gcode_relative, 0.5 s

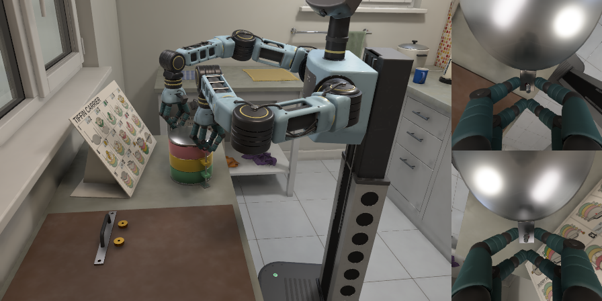R 567 -53 160, 0 0 -100, 79 62 0, 16, tips 19 -16 130, 19 16 130, -19 5 127, -19 -6 127. L 427 119 157, 0 0 -100, -75 -66 0, 17, tips 19 17 131, 19 -16 130, -19 -5 129, -19 6 129. Base. Camera 316 1121 636, 5 -90 -44, -100 -7 2

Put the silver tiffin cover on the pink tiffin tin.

T1 G91 G1 X-0.7 Y0.2 Z-3.1 A0.0 B0.0 C0.0 S0.3
T2 G91 G1 X-0.6 Y-0.1 Z-0.9 A0.0 B0.0 C0.0 S1.6
